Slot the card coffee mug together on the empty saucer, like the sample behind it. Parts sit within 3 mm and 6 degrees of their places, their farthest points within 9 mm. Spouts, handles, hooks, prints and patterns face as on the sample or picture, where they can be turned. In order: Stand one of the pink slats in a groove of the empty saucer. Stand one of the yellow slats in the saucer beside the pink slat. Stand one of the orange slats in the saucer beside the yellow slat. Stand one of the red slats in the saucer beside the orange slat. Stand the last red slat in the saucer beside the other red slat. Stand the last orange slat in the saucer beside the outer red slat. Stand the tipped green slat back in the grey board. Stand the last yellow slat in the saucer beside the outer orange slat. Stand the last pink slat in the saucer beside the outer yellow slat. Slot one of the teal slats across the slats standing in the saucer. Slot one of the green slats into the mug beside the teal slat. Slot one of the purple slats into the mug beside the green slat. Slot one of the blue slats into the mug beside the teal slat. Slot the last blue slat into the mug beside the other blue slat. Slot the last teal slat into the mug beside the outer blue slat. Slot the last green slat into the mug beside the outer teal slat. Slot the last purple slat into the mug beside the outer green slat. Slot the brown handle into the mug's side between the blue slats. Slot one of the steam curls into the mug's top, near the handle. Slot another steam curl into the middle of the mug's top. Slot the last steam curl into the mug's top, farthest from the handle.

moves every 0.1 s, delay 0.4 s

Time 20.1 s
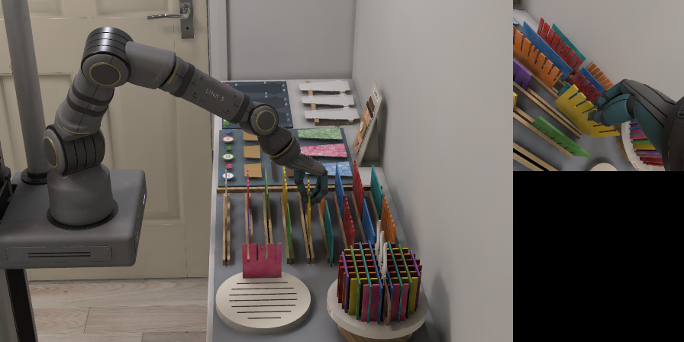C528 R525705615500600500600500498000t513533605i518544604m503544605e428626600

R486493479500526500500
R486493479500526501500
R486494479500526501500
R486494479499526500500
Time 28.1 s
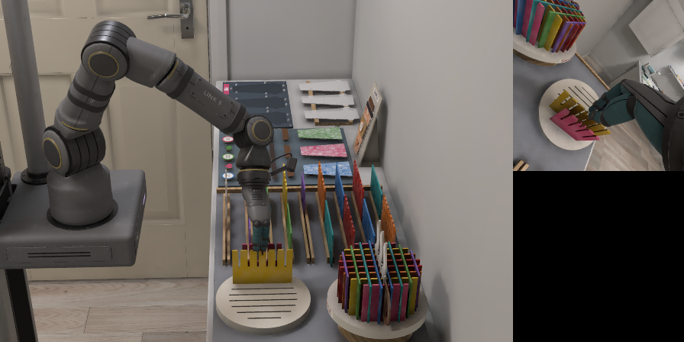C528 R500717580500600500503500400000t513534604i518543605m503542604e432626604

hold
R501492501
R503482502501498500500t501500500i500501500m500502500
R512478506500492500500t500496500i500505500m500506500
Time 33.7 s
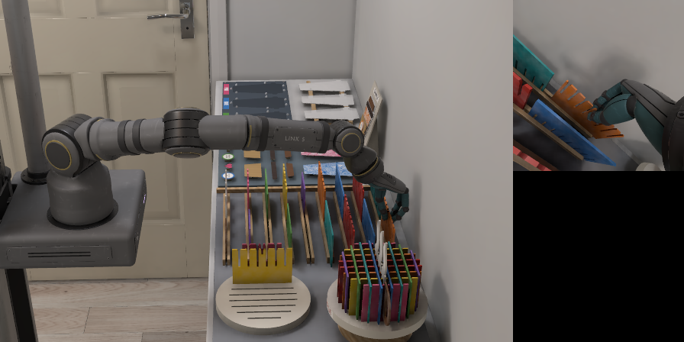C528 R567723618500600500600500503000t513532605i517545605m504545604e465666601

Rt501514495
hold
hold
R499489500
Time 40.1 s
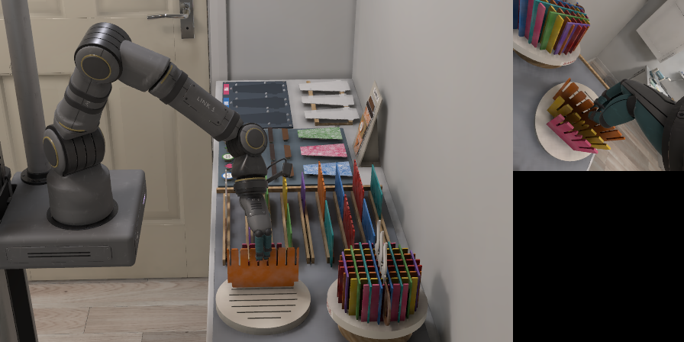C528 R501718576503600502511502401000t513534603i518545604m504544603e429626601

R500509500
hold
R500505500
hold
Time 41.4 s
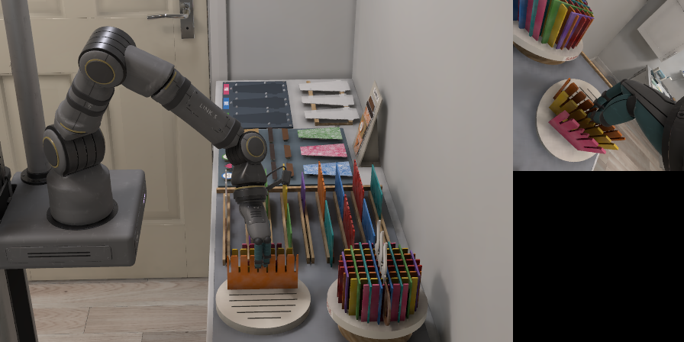C528 R501722576503600502511502401000t513532605i518544605m503545605e431627600

Rt500501500
R501499499
R501498499
R501491502
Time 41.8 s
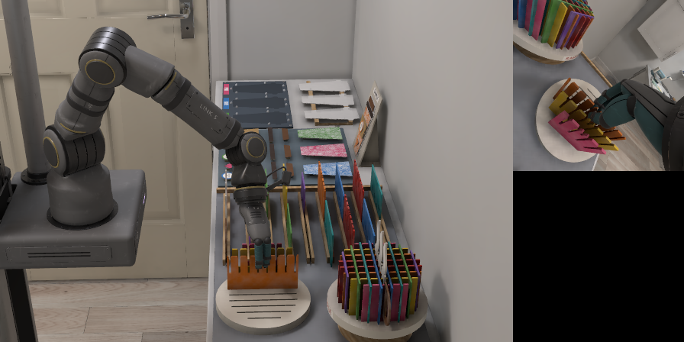C528 R500723576503600502511502401001t513532604i518546604m504545603e431628600

R501483507
R503475515500498500500t500502499
R507473522500494500500t500503499i499499499
R516477531500488500500
R524483539500482500500t500499500i500499500m500499499
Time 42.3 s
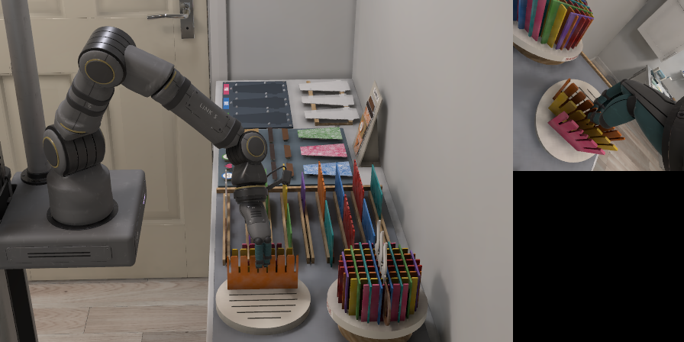C528 R501721576503600502511502401001t513532604i518546604m504545603e430627600

R530487543500477500500t500498501i500502501m500502501
R533490545500475500500t500497501m500504502e509504501
R534492546499474500500i500503501e512506498
R534494547499474500500
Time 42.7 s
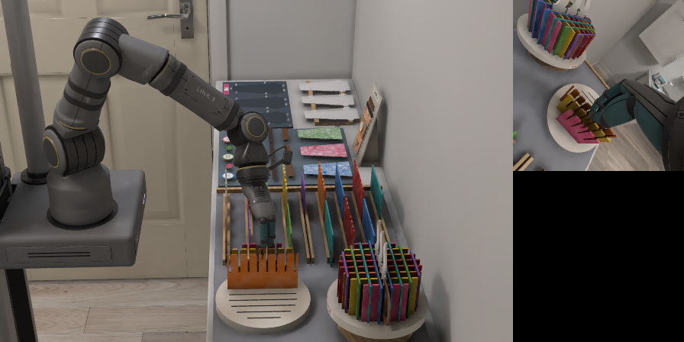C528 R504713584503600502521502402000t513534603i517545604m504544603e428625605

R534495547499475500500t500499500
R534497547500475500500m499501501
R534500546500474500500
R534502546500474500500
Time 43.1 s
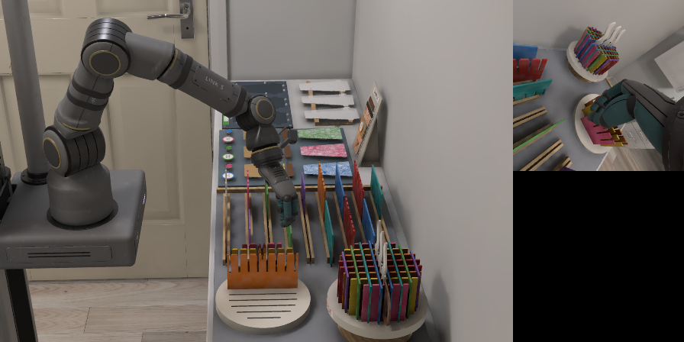C528 R515711599502600502547501412004t513531604i517548605m504548604e432626605

R534504546500474500500
R534505546500474500500e527519498
R534506546499475499500e528521499
R534507546499475499500
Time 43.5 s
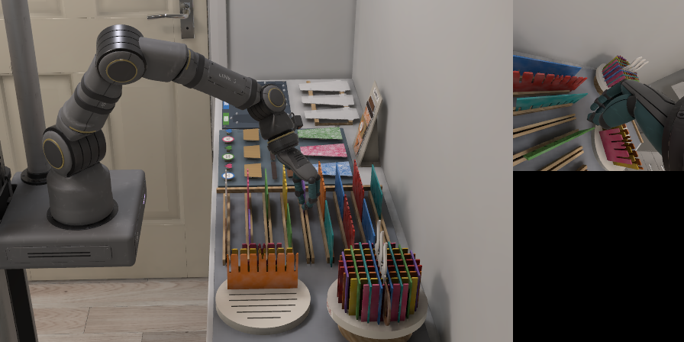C528 R525710614501600502569501428005t513530604i517548605m503549605e438629605

R534507546500475499500
R534507547500474500500
R533507546500474500500
R533507546499474500500
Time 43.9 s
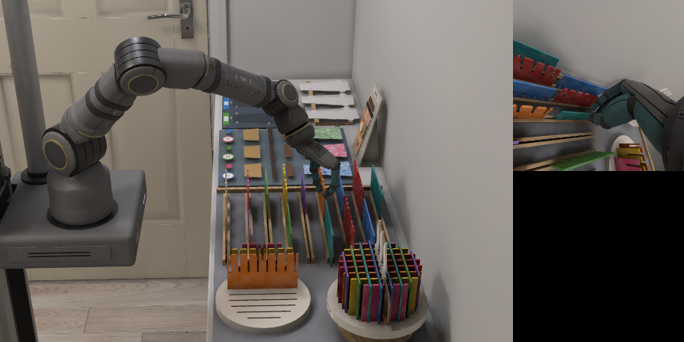C528 R537712630500600501588500453006t513530604i517548605m503549605e447636605

R532507545500475499500
R531506542500477499500
R526505535500481499500
R520504526500485500500
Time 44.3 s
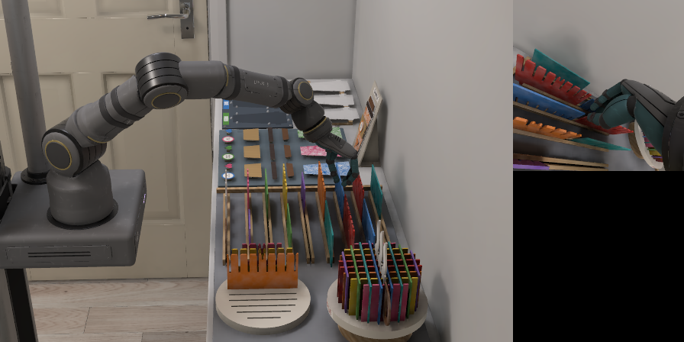C528 R547714645499600500598501479006t513530604i517548605m503549605e456644607

R512502516
R506501508500495500500
hold
hold
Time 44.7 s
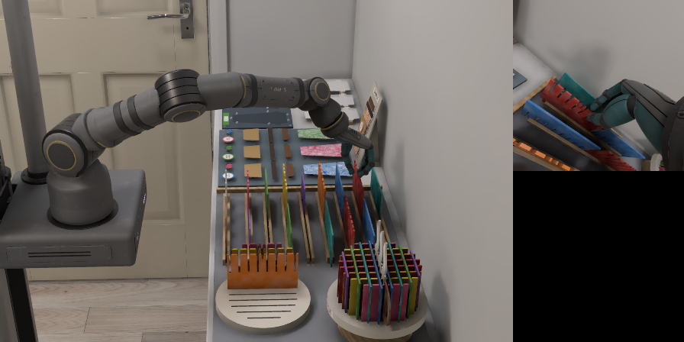C528 R555716656499600500600501500006t513530604i517548605m503549605e463654613

hold
hold
hold
hold
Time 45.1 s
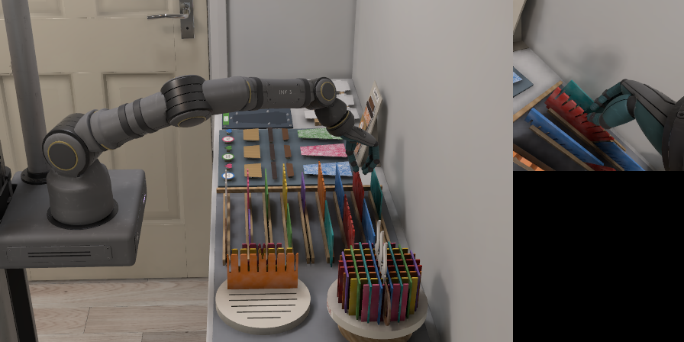C528 R556716657499600500600501503006t513530604i517548605m503549605e464656614

R499499499
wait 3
R499507499t500497501i500503501m500503500
R499514499e502506497
R499519499t500497500i500503500e503508497
R499519500
R499514500
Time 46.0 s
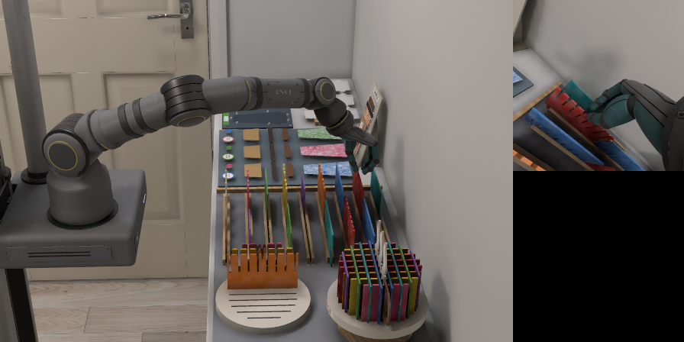C528 R556716657500600500600500503006t513530604i517548605m503549605e464655614

hold
hold
hold
R500500499
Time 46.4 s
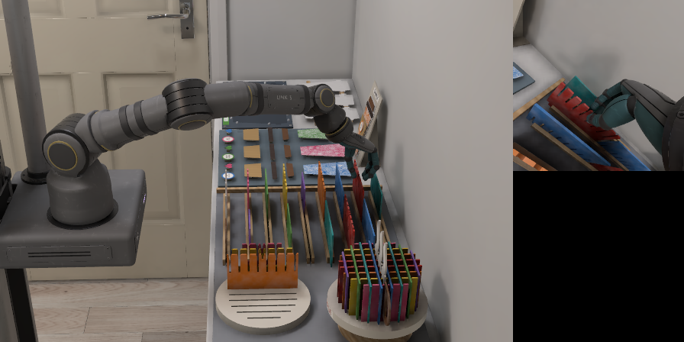C528 R556722657499600500600501502012t513527604i517552605m503552605e465658613

hold
Rt500505501i500493500m500494500
Rt500508499i500492499m501492498
Rt500507499
hold
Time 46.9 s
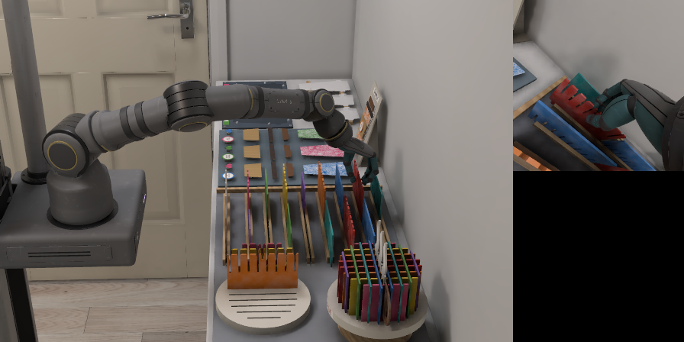C528 R556723657500600500600501503012t513527604i517552605m503552605e465658613

Rt501504499i500497499m500497499
Rt501506499i500495499m500496499
Rt500508498i500494498m500495498
Rt500511498i500493498m500495498
